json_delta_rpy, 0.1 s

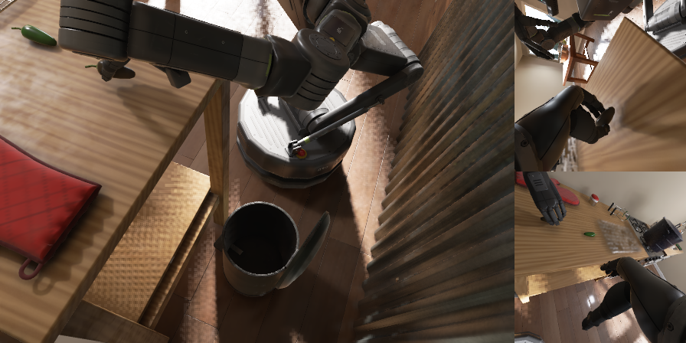R 436 42 1062, 0 0 -100, 100 0 0, 96, tips 15 -12 123, 21 106 124, 4 106 125, -13 107 122, -28 104 102. L 636 278 948, 41 -28 -87, 58 82 0, 19, tips 15 -28 125, 21 -62 126, 4 -62 125, -12 -54 122, -28 -57 109. Camera 610 760 1367, -26 -43 -86, -92 39 8

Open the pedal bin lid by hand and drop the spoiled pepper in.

{"right": {"position": {"x": -0.1, "y": -0.1, "z": 0.0}}, "left": {"position": {"x": -0.5, "y": 1.0, "z": 6.4}, "grip": 0.04}}
